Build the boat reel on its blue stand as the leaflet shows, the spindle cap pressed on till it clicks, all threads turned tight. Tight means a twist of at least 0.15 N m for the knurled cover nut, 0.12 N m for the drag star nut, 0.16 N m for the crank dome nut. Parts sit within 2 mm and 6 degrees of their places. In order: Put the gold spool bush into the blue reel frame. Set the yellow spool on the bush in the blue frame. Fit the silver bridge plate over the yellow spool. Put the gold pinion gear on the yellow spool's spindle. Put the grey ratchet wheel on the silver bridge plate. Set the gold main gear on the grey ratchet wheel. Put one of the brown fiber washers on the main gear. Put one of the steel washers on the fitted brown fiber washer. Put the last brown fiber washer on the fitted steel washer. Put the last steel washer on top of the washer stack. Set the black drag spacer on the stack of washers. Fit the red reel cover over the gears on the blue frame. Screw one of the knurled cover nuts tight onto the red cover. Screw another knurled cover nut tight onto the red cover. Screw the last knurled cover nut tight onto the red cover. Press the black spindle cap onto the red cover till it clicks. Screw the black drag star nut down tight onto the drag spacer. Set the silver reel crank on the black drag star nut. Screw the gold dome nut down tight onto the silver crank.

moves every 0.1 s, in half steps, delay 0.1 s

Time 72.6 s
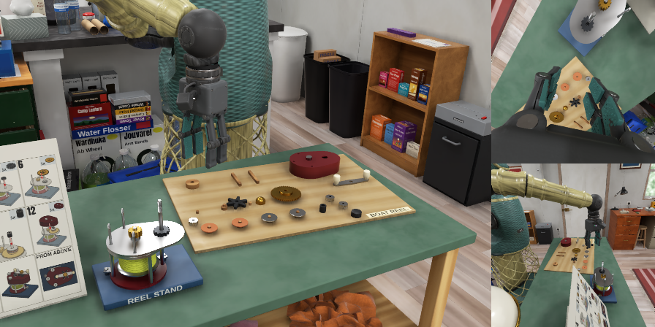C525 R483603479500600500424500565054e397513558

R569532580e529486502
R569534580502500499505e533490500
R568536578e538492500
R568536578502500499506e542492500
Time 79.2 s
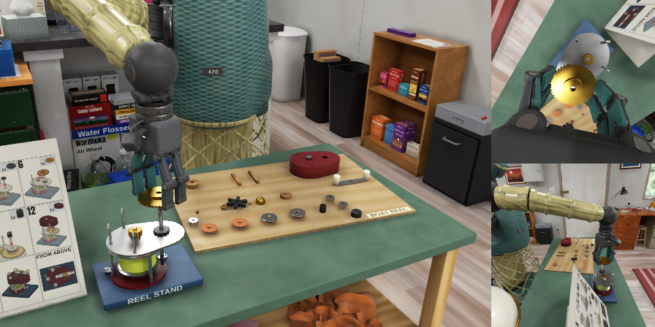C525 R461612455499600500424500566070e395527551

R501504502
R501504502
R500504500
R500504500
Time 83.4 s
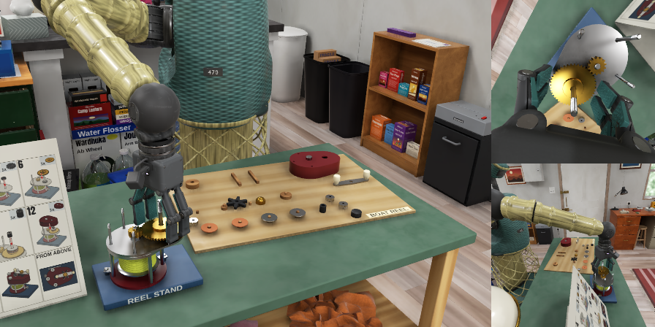C525 R461630455499600500424500565080e395535549

R501468502
R500438500e495476509
R503416501500500500497e494470512
R505400506e497456517
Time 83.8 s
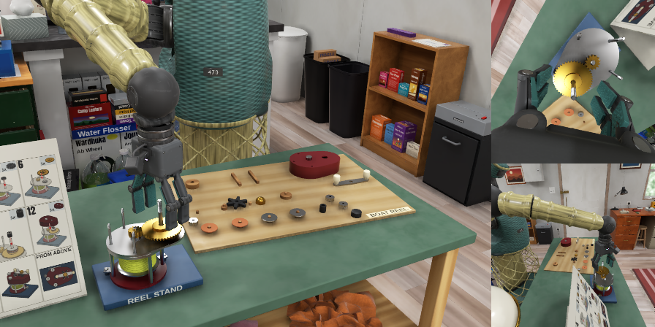C525 R461620455499600499424500566080e395532550

R515400517500500500493e500450520
R538434542
R560480567502500499495
R569522576
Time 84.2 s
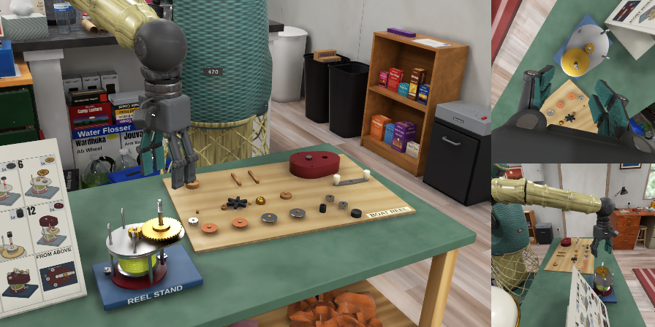C525 R467604461500600499424501566069e394522554

R566546575500500500495e511488504
R566560573e514502496
R562564570502500499494e519506493
R561568568e525506492
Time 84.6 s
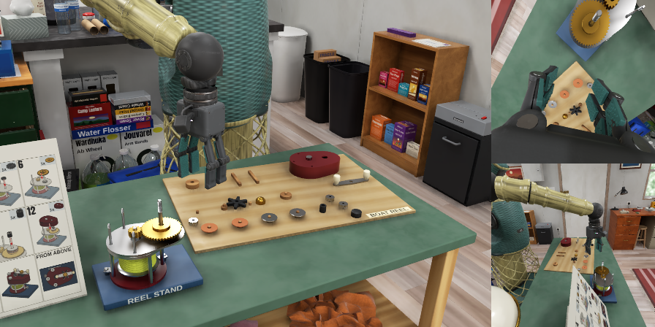C525 R483616478500600499425500566057e398519555

R559570567500500500495e529508491
R556576562500500500500e532516487
R552580557502500499496e531522485
R542582547e533526485
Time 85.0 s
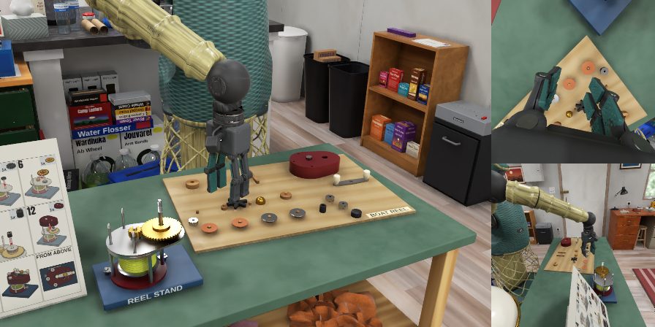C525 R494630490500600499425500566050e403520553

R531578536e528528484
R519560522499500498500e518524487
R507540510e509518491
R501520502
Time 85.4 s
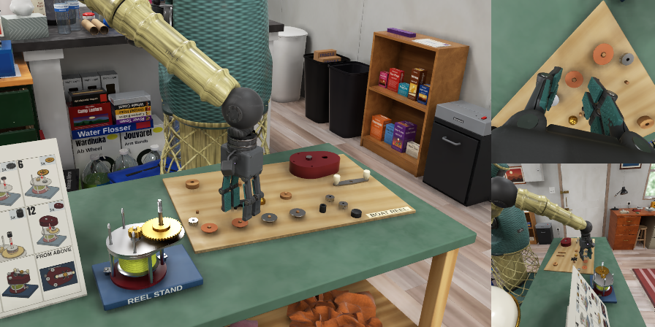C525 R500645497500600499425501566049e410526549

hold
hold
hold
R498504501
R498512501
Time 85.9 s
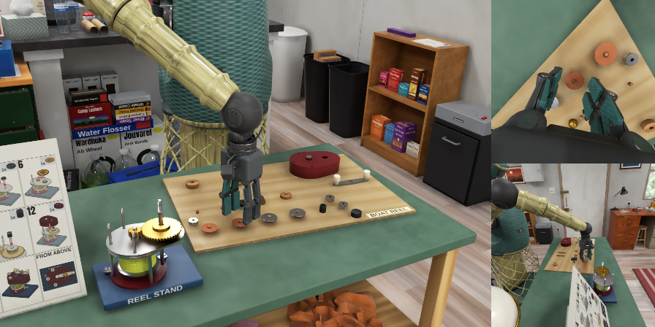C525 R500646497500600499425501566049e410527549

R498520501501500502500
R500524500
R500520500
R500512500
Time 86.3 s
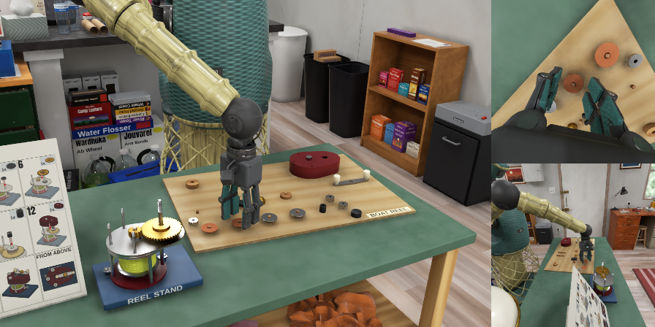C525 R500650497500600500425500566049e411529548

hold
hold
R500500500500500500488
hold
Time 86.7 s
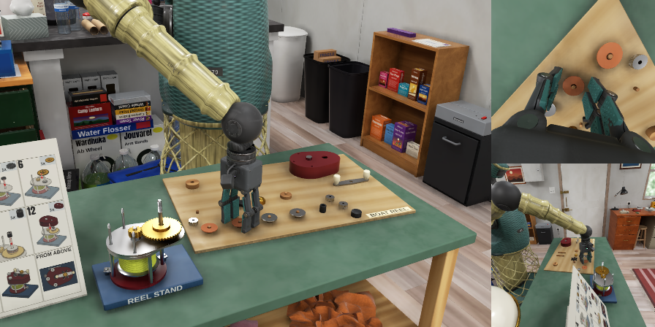C525 R500652497500600500424500566049e412529548

hold
hold
R500498500500500500497
hold
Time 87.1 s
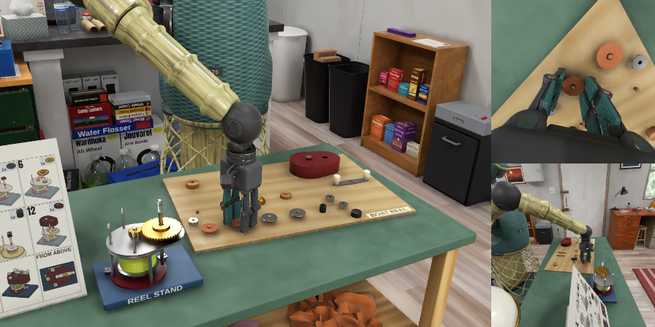C525 R500652497500600500424500566036e412529548

R501500502500500500494
R501500502
hold
hold
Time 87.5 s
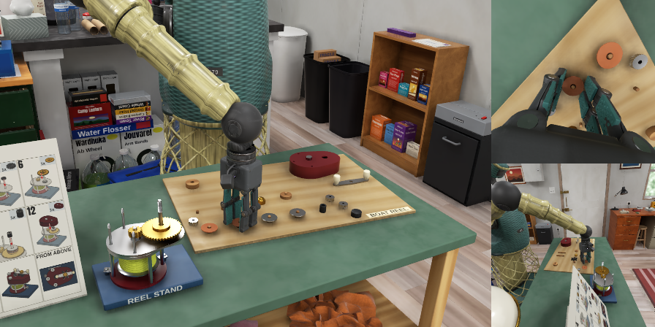C525 R500651497500600500424500566035e412529548

hold
R500486500e492498502
R499470498e489488505
R491444491e481476511
R484424481e475466516
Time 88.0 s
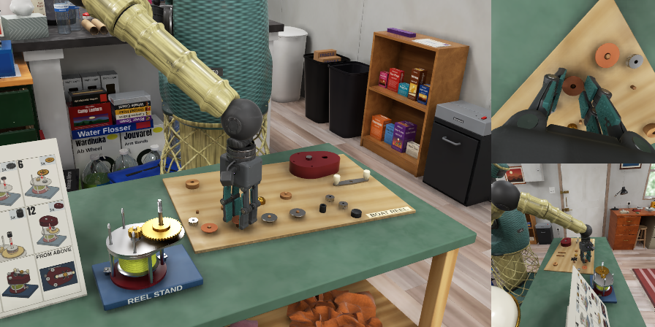C525 R499647497500600500424500566035e409527549

R471412467e468468517
R458412453e464472517
R451416443e465480514
R448422441e468484513
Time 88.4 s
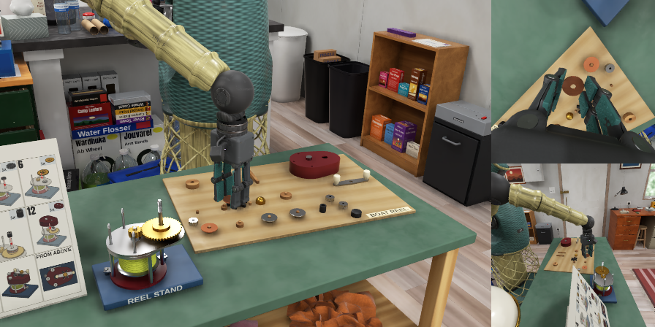C525 R492629489500600500425500566035e402521553

R446428437e472490511
R442430434e475494508
R441434433e478498506
R441436431
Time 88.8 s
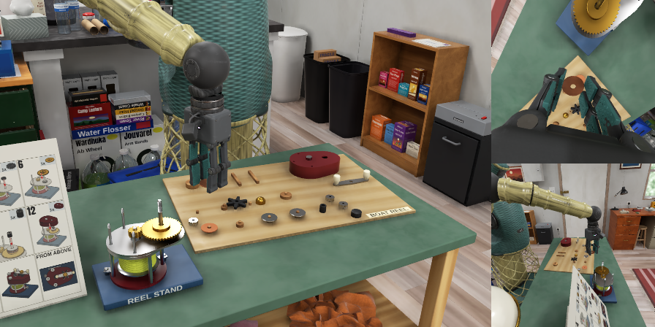C525 R480613475500600500424500566035e396519555

R437446428
R436462426498500501500
R444502438e494528487
R457536452e494540483
